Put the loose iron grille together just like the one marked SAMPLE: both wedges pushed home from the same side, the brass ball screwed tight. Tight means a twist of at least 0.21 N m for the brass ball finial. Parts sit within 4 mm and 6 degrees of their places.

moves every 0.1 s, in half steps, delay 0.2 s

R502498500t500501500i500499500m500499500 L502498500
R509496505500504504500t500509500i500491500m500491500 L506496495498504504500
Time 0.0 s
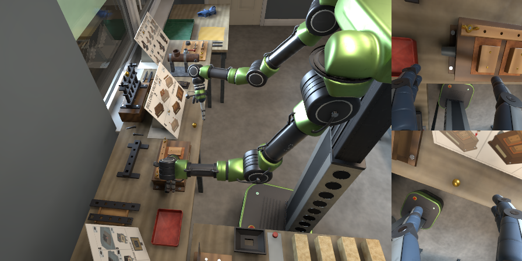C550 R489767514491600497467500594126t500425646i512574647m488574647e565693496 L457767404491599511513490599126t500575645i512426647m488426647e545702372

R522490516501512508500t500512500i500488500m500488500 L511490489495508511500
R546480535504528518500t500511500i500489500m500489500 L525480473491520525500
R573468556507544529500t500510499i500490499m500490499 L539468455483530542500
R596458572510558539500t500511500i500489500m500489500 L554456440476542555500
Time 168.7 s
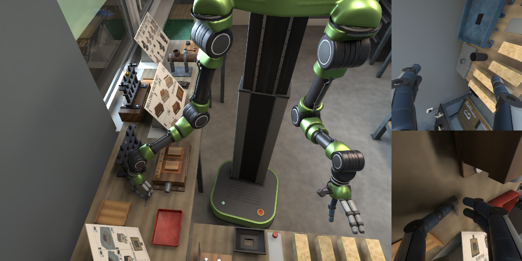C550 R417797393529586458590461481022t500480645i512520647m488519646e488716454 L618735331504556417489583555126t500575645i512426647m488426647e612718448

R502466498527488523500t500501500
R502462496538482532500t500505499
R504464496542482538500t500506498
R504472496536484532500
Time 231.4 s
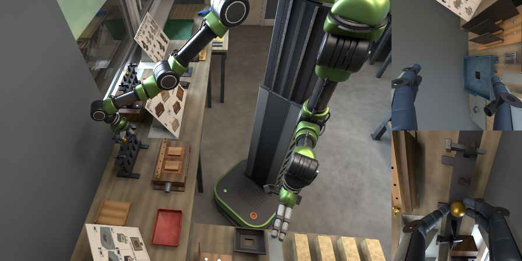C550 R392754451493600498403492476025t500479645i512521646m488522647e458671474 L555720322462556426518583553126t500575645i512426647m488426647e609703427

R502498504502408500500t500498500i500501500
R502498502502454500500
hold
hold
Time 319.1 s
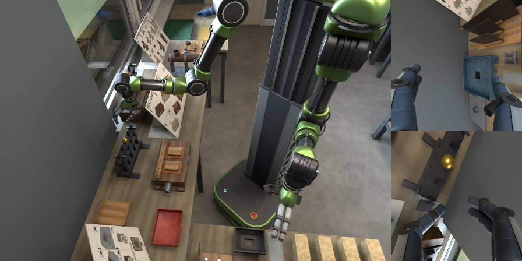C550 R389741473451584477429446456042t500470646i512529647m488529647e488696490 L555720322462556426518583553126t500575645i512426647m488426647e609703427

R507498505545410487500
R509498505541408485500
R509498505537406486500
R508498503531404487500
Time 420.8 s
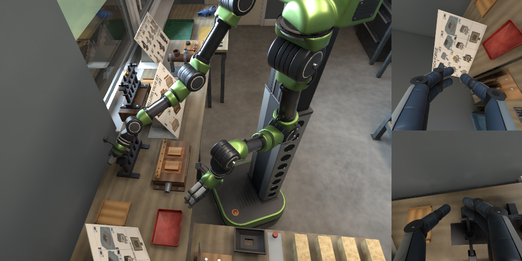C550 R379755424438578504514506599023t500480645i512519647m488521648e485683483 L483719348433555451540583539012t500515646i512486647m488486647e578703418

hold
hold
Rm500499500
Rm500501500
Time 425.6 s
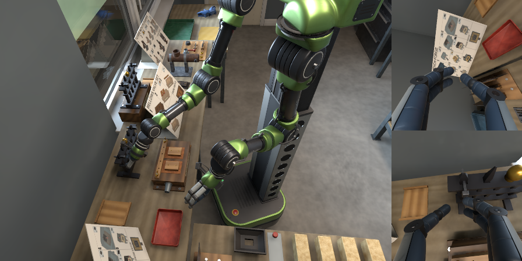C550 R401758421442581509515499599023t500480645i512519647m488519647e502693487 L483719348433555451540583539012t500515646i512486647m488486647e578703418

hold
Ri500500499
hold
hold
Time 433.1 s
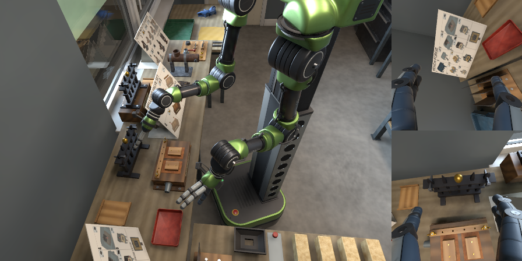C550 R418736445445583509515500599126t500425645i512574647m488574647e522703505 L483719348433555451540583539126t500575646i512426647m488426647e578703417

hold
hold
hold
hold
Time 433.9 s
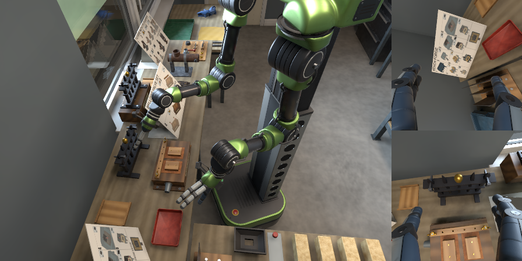C550 R418736445445583509515500599126t500425645i512574647m488574647e522703505 L483719348433555451540583539126t500575646i512426647m488426647e578703418

done
